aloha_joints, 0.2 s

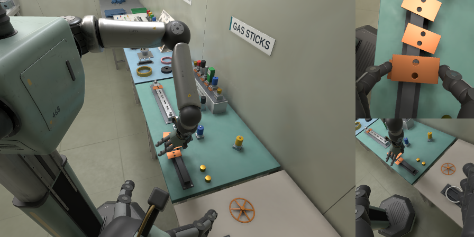R joints -14 79 42 126 -69 39 166, 422 -275 462, 25 78 -58, 91 -39 -13, 126, tips 0 -75 145, 23 74 147, 0 74 147, -23 74 147. L joints 91 12 -131 96 -72 5 14, 421 194 79, -19 37 -91, 92 39 -3, 64, tips 0 42 145, 23 -88 140, 0 -39 147, -23 -89 140. Torso joints 895. Base. Camera 450 -425 798, -3 75 -67, 100 4 0
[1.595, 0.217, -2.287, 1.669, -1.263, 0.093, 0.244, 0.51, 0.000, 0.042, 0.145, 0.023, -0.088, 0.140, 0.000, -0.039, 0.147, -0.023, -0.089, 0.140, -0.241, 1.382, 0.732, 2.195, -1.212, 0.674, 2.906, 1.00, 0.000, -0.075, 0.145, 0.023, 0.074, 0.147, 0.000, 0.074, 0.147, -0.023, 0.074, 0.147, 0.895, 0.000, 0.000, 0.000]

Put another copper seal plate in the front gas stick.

[1.660, 0.365, -2.343, 1.816, -1.240, 0.040, 0.218, 0.39, 0.000, 0.038, 0.145, 0.023, -0.087, 0.141, 0.000, -0.033, 0.146, -0.023, -0.088, 0.140, -0.244, 1.378, 0.731, 2.193, -1.216, 0.671, 2.898, 1.00, 0.000, -0.075, 0.145, 0.023, 0.074, 0.147, 0.000, 0.074, 0.147, -0.023, 0.074, 0.147, 0.897, 0.000, 0.000, 0.000]
